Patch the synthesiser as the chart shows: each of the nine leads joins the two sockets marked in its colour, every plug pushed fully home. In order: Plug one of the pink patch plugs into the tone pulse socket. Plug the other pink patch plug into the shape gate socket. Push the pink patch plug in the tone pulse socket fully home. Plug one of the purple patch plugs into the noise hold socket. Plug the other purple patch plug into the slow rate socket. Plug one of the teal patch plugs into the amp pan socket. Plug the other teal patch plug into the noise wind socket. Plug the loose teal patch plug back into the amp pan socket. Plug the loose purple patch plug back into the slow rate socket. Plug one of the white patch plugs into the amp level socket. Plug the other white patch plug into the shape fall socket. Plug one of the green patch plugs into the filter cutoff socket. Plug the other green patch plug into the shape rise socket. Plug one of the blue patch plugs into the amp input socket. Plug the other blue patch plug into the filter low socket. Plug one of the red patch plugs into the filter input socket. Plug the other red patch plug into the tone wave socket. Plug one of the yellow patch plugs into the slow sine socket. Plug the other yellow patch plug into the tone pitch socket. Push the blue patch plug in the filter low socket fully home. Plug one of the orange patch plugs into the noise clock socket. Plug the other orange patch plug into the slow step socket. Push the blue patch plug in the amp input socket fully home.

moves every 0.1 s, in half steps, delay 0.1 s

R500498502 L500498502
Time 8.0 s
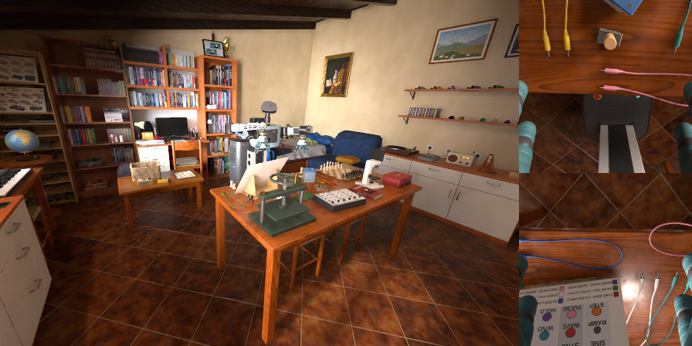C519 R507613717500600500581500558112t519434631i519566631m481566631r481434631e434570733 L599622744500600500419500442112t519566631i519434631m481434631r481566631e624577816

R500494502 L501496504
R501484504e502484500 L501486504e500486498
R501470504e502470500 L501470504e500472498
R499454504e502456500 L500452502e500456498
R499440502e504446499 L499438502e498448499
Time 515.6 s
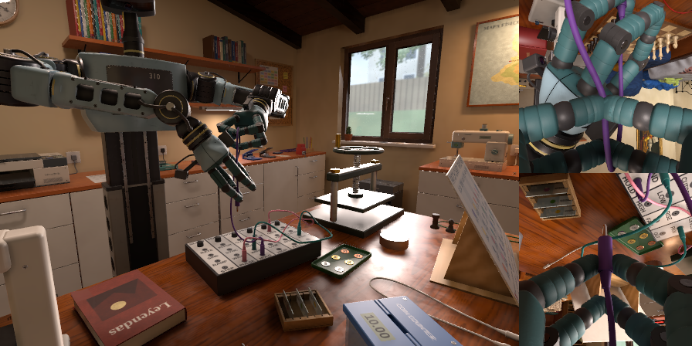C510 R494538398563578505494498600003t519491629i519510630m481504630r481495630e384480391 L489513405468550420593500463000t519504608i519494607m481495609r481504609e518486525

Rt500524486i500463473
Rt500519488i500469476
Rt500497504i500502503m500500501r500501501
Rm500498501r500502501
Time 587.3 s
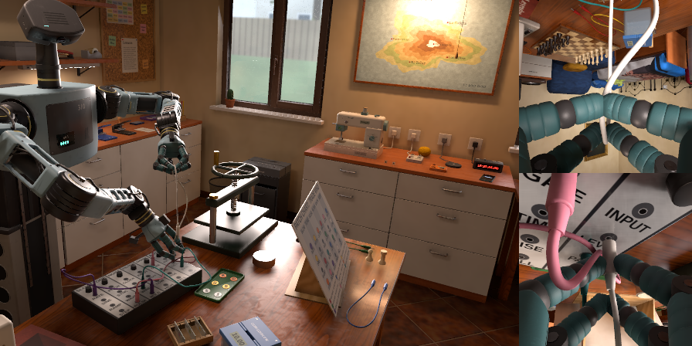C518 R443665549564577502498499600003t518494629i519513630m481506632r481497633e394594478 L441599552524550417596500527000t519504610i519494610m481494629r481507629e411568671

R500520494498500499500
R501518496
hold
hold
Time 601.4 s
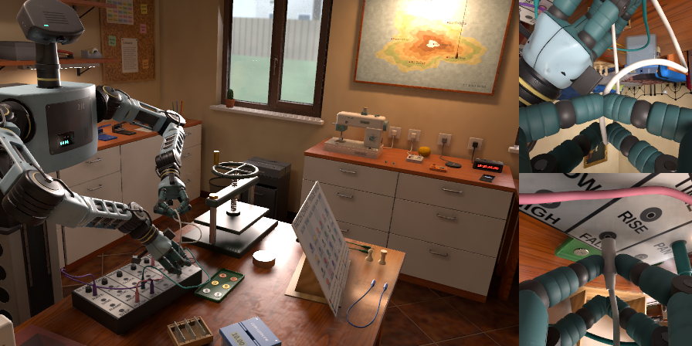C518 R452665528564575518475498597004t518493629i519513630m481505630r481496630e384588459 L444630540524550417596500528000t519503610i519493610m481494629r481507629e417587659

R499514498
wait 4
L502500501
Le504492499
hold
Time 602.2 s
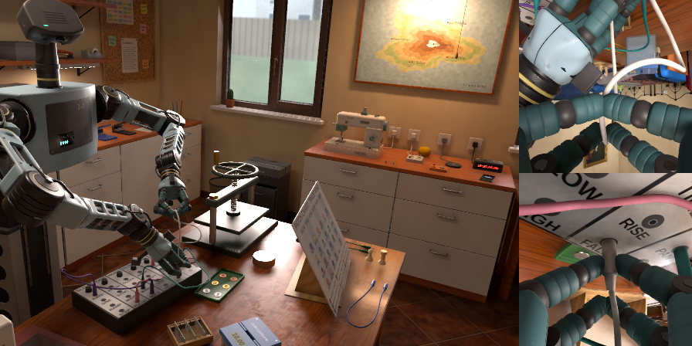C518 R452667528563575518475498597003t518493629i519513631m481505630r481496630e384589459 L444630540524550417596500528000t519503610i519493610m481494629r481507629e417587659

hold
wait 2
R499508498
R499502498
R499498498
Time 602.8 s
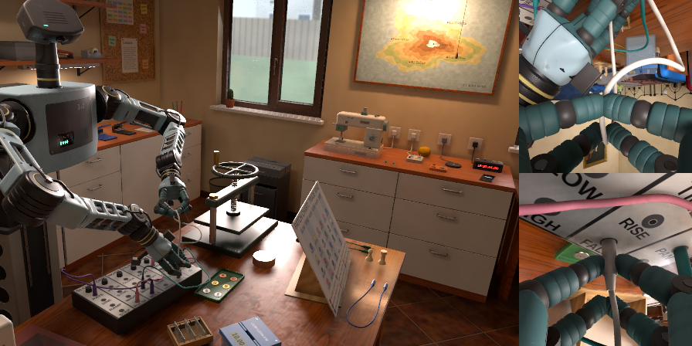C518 R452666528563575518475498597003t518493629i519513631m481505630r481496630e384589459 L444630540524550417596500528000t519503610i519493610m481494629r481507629e418586659

R498496499
R498496499
hold
hold
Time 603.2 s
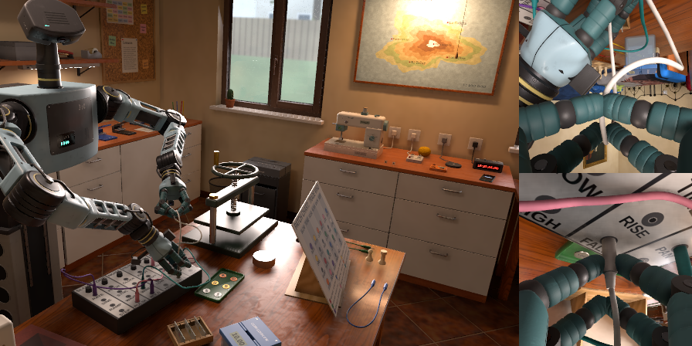C518 R452666528563575518475498597004t519493629i519513631m481505630r481496630e384588459 L444630540524550417596500528000t519503610i519493610m481494629r481507629e418586659

Rt500513493i500477489m500480488r500520488 L517502499
R500500500t499500500i500500499m500501500r500501500 L540506499
R500502500t500498500i500502500m500502500r500498500 L557508498
Rt500496500i500504500m500504500r500496500 L563510499
R500504500t500489500i500509500m500511500r500487500 L565508500
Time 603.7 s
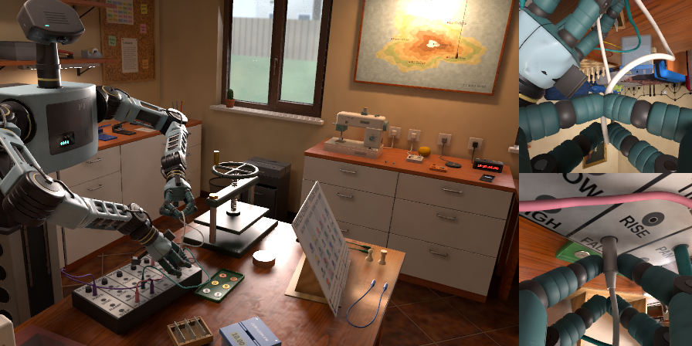C518 R452666528563575518475498597008t518492630i519516631m481508630r481494630e384588459 L449631539524550417596500528000t519503610i519493610m481494629r481507629e420584658

Rt500477501i500523500m500523501r500476501 L562508501e532460474
R496494499t500481501i500517500 L558506502
R492482498i500508499r500485500 L549504502
R488460497m500507500 L533502501
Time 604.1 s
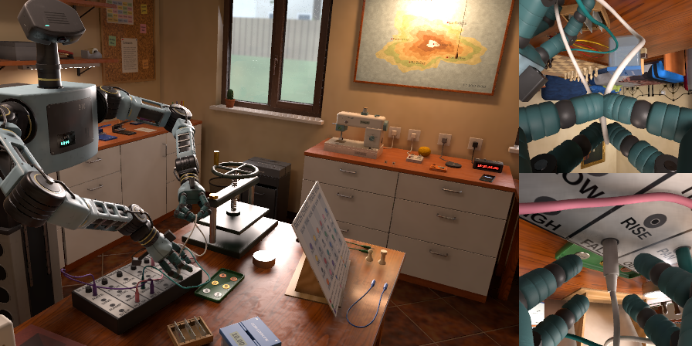C518 R452667528563575518475498597044t518472631i519532631m481525631r481475631e384589459 L460632539524550417596500527000t519503610i519494610m481494629r481507629e425579654

R487440496i500498500 L517500499
R483420495e497454474 L506500500
R476410495t500499500e492448469
R455408489e478448460 L499500502502500501500
